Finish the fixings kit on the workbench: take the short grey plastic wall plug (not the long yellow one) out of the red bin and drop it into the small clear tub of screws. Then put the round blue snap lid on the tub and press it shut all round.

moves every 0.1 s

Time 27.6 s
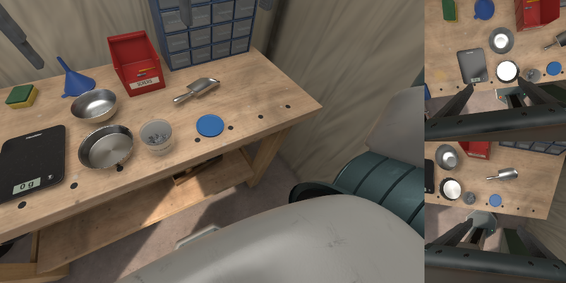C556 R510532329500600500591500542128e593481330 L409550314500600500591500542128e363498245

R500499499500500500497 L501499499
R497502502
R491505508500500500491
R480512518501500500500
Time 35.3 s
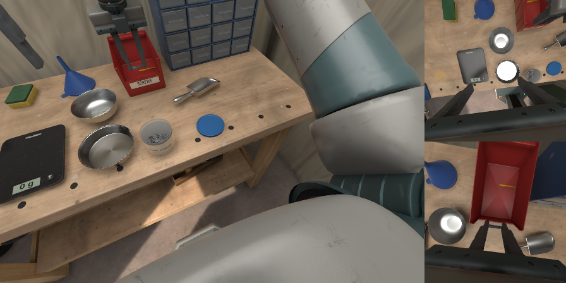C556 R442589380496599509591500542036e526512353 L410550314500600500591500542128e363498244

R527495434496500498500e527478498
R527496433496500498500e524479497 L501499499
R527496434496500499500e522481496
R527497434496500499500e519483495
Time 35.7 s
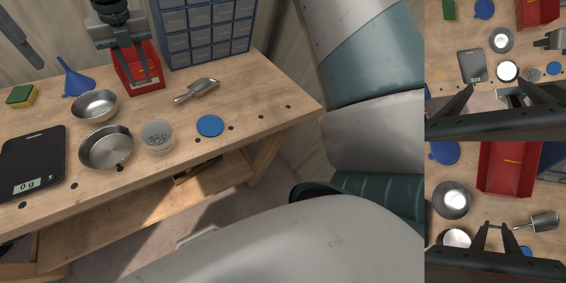C556 R451588359497600506591500542036e535504352 L410550314500600500591500542128e363498244

R527497434496500499500e516484494
R527498434496500498500e513485494
R527500435496500498500e510486494
R526502437e507487493
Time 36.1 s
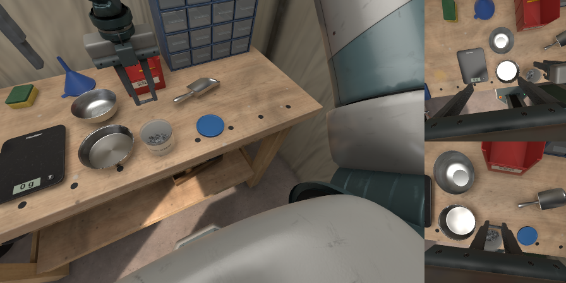C556 R459588337499600503591500542036e540498349 L410550314500600500591500542128e363498244

R524503441497500499500e504488493
R519503452
R514502465498500499500
R508502480
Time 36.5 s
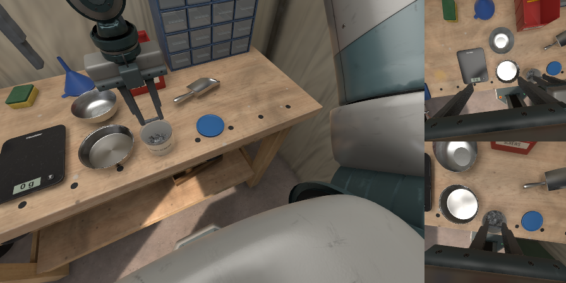C556 R465589323500600501591500542036e542494347 L410550314500600500591500542128e363498245

hold
R502500497
hold
hold
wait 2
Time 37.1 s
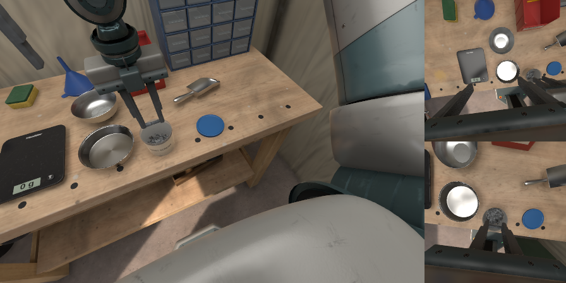C556 R466589321500600500591500542036e541494347 L410550314500600500591500542128e363498245

hold
R500499500
hold
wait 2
R501505500
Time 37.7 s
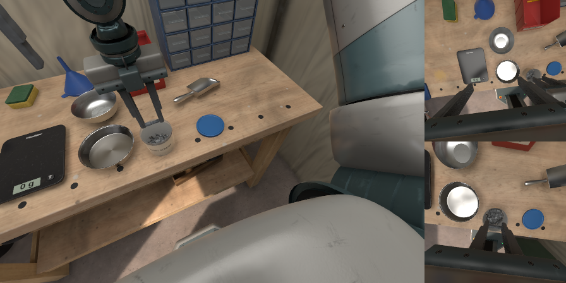C556 R465589321500600500591500542036e541494347 L410550314500600500591500542128e363498245

R500512500
R500523500
R500530500e490515508
R501533500e490516508
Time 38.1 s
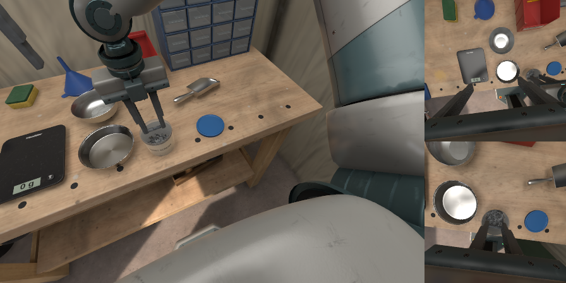C556 R465597322500600500591500542036e539497348 L410550314500600500591500542128e363498245

R501532500e490516507
R502526500e492514506
R501519499e494511505
R501511499
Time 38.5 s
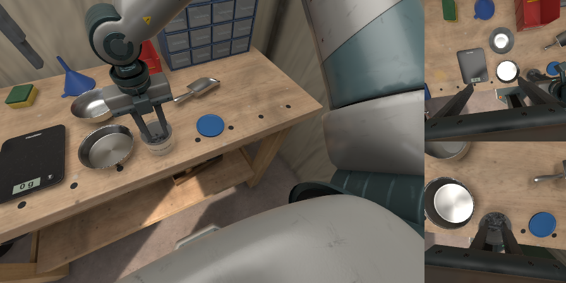C556 R465605322500600500591500542036e536501350 L410550314500600500591500542128e363498244

R501504499500500500510
R501501499500500500506
hold
R501499500
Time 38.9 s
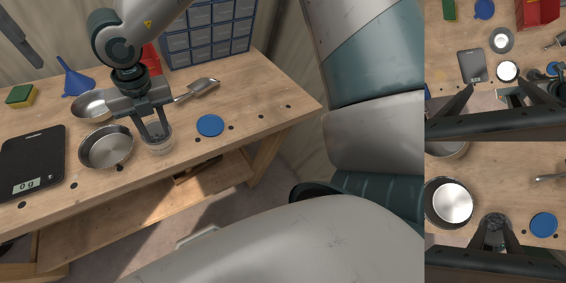C556 R465606322500600500591500542042e536502350 L410550314500600500591500542128e363498245

hold
hold
hold
hold
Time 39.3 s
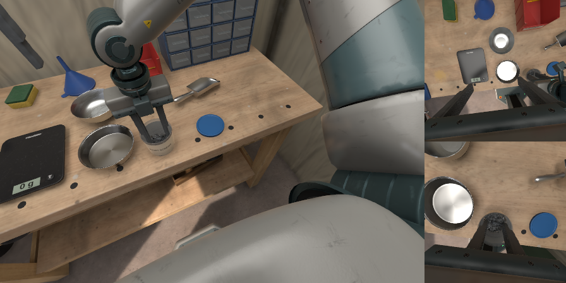C556 R465606322500600500591500542042e536502350 L410550314500600500591500542128e363498244

hold
hold
hold
hold
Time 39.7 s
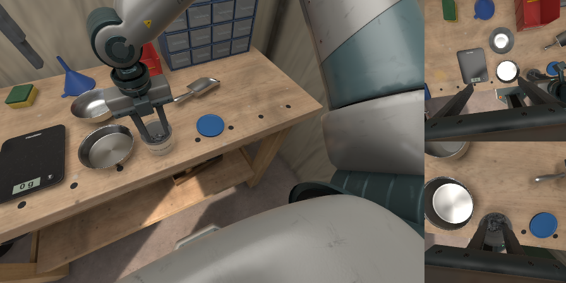C556 R465606322500600500591500542042e536502350 L410550314500600500591500542128e363498244

hold
hold
hold
hold
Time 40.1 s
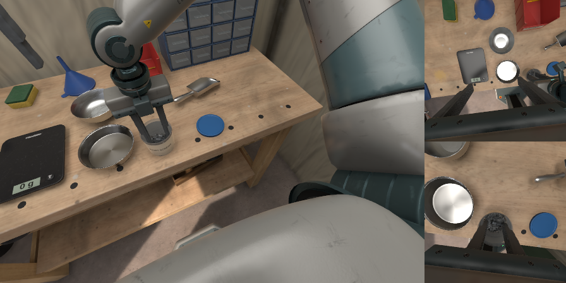C556 R465606322500600500591500542042e536502350 L410550314500600500591500542128e363498244

hold
hold
hold
hold
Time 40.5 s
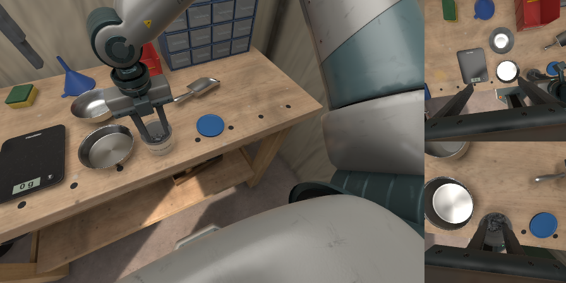C556 R465606322500600500591500542042e536502350 L410550314500600500591500542128e363498244

hold
hold
hold
hold
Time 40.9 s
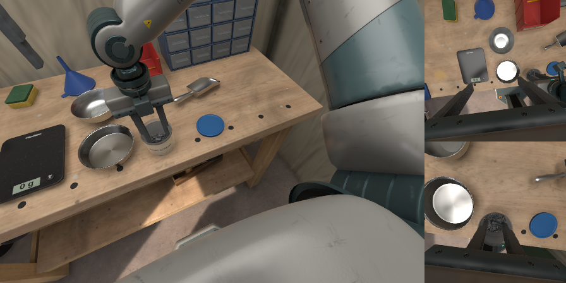C556 R465606322500600500591500542042e536502350 L410550314500600500591500542128e363498244

hold
hold
hold
hold
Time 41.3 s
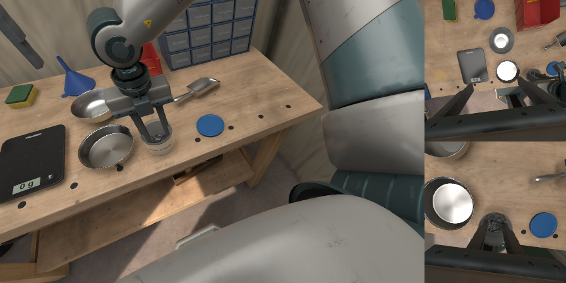C556 R465606322500600500591500542042e536502350 L410550314500600500591500542128e363498244

hold
R501487499
R501475499
R501461499
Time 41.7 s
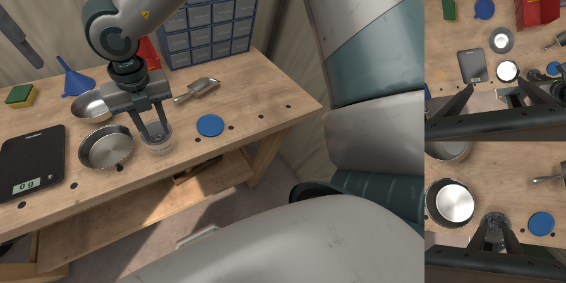C556 R465601322500600500591500542042e537500350 L410550314500600500591500542128e363498244

R503456499e515480491
R507466501
R513480505500500500518
R525492512
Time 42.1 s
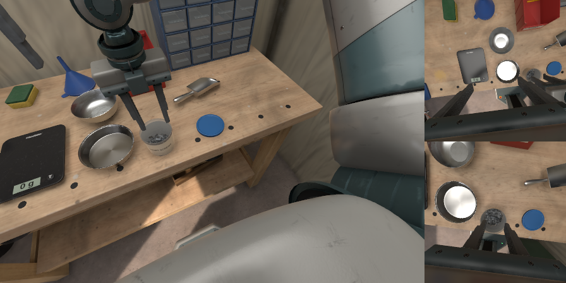C556 R467591323500600500591500542060e542495348 L410550314500600500591500542128e363498245

R536496518500500500526
R547496523e553505507
R553496526500500500518e559506505
R556498527e563509504
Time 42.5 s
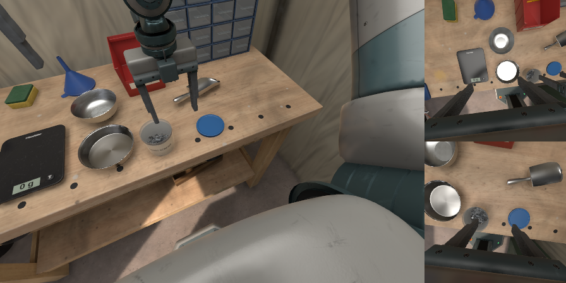C556 R482590330500600500591500542096e558496349 L410550314500600500591500542128e363498244

R555503526500500500518e561514503
R549512523e553519504
R541521519e541521505
R531527515e527522506
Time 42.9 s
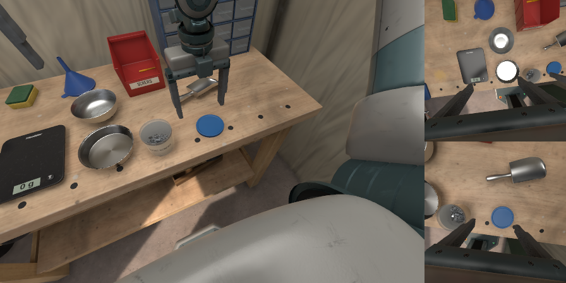C556 R497595338499600500591501542114e577502351 L409550314500600500591500542128e363498244

R523529511e516520506
R515524506
R509518503
hold
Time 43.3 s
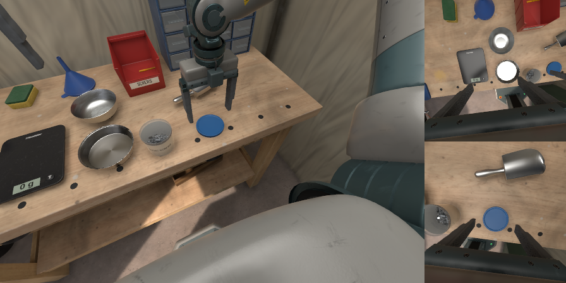C556 R502603341500600500591500542114e582507352 L409550314500600500591500542128e363498244

R502504500
hold
hold
hold
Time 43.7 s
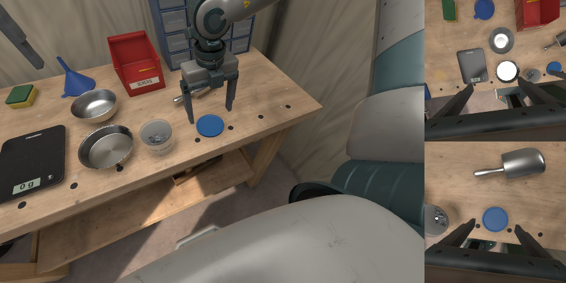C556 R503603341500600500591500542114e582508353 L410550314500600500591500542128e363498244

hold
hold
hold
hold
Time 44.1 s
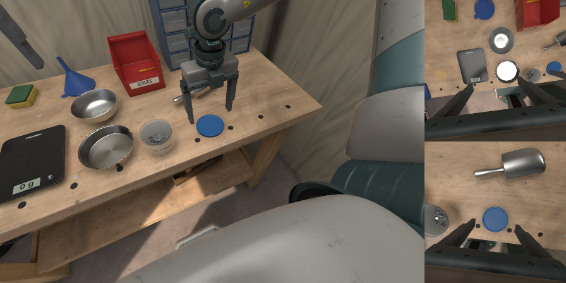C556 R502603341500600500591500542114e582508353 L409550314500600500591500542128e363498244

R500499499
hold
hold
R500500499
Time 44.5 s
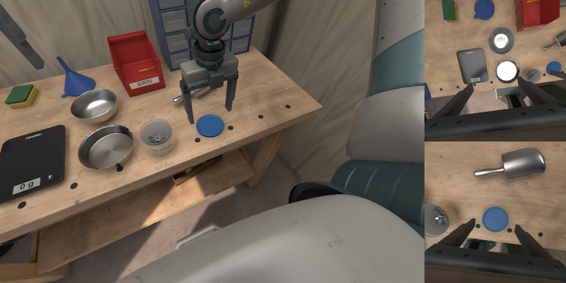C556 R502603341500600500591500542114e582508353 L409550314500600500591500542128e363498244

R500504499
R500509499
R500518499
R500525500
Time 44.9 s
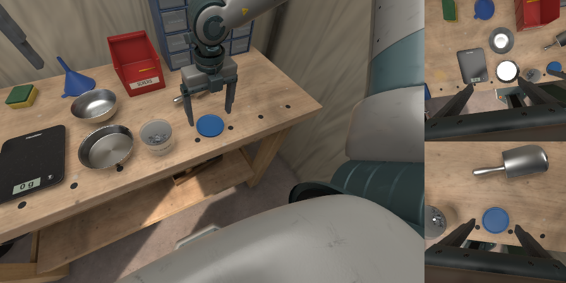C556 R502607341500600500591500542114e581509354 L409550314500600500591500542128e363498245

R500528500
R500527500e491514508
R500520499
R500514499
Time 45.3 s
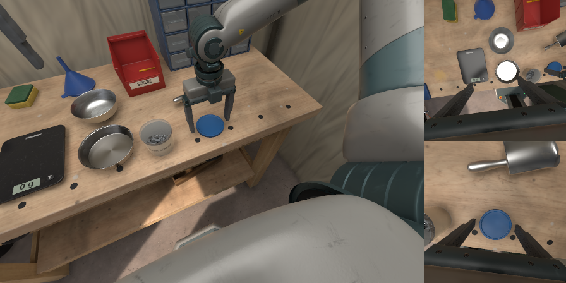C556 R502616341500600500591500542114e579514356 L409550314500600500591500542128e363498244

hold
hold
hold
R501500499500500500491
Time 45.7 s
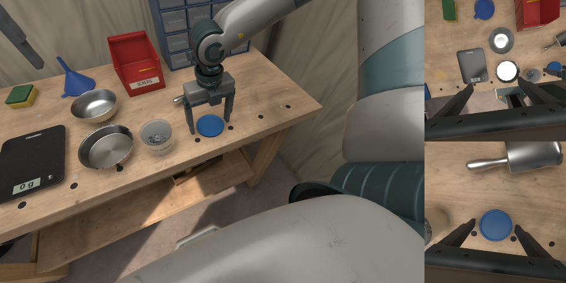C556 R502617341500600500591500542114e578515357 L410550314500600500591500542128e363498244

hold
R501499499500500500491
R501499499500500500491
hold
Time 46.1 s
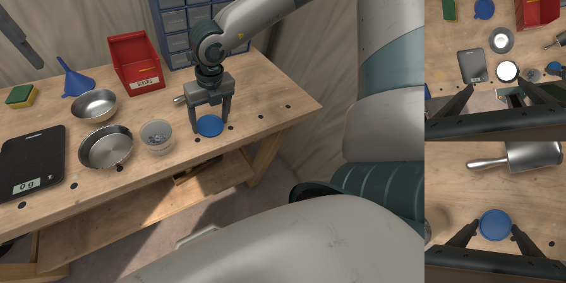C556 R502617341500600500591500542096e578515357 L409550314500600500591500542128e363498244

R500499499500500500491
hold
hold
hold
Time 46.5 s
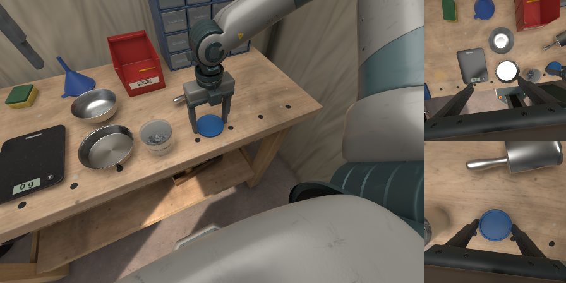C556 R502617341500600500591500542096e578515357 L409550314500600500591500542128e363498244

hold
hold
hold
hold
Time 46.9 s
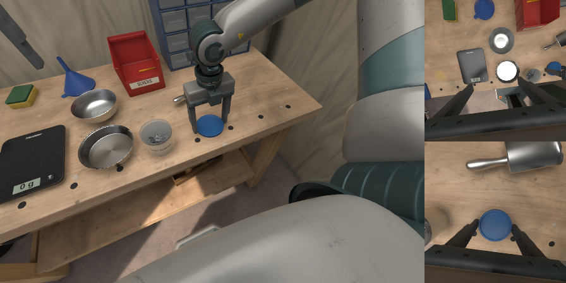C556 R502617341500600500591500542096e578515357 L409550314500600500591500542128e363498244

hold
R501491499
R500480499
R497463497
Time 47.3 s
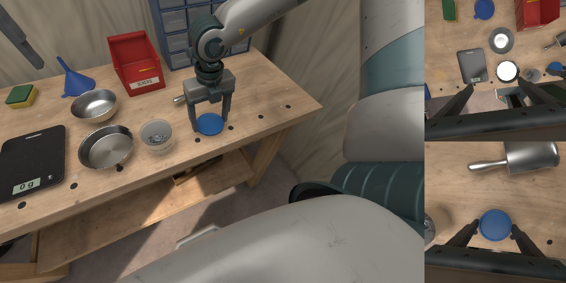C556 R502614341500600500591500542096e579514356 L410550314500600500591500542128e363498244

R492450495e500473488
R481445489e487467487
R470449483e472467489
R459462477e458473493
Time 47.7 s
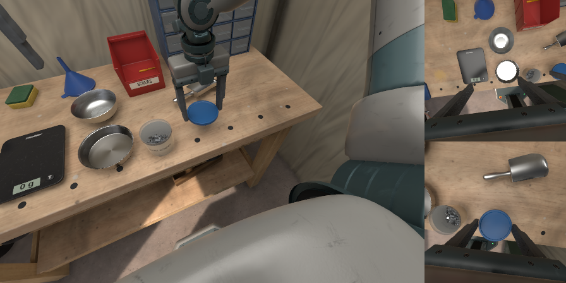C556 R495597338500600500591500542096e576504352 L409550314500600500591500542128e363498245

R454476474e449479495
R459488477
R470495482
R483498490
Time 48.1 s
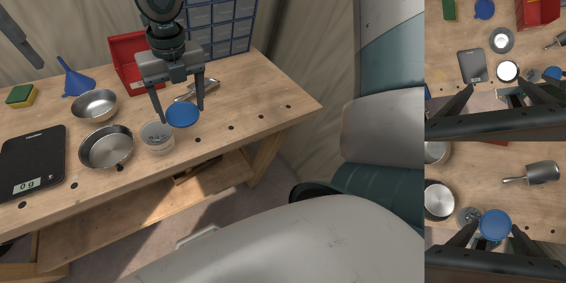C556 R483592331501600500591499542096e562498350 L410550314500600500591500542128e364498245

hold
hold
hold
hold
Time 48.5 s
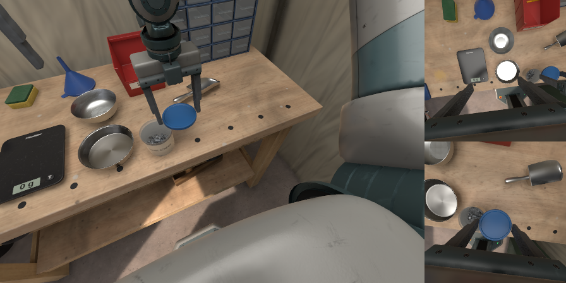C556 R481593330500600500591500542096e559498350 L410550314500600500591500542128e363498244

R501499499
hold
hold
hold
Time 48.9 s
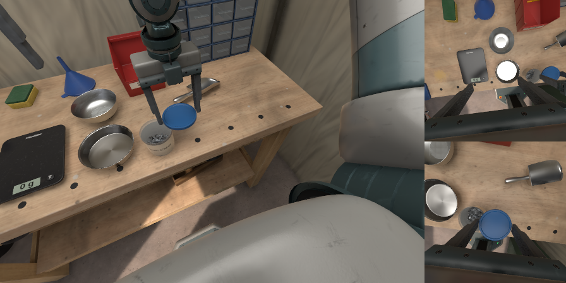C556 R481592330500600500591500542096e559498351 L409550314500600500591500542128e363498244

hold
hold
hold
hold
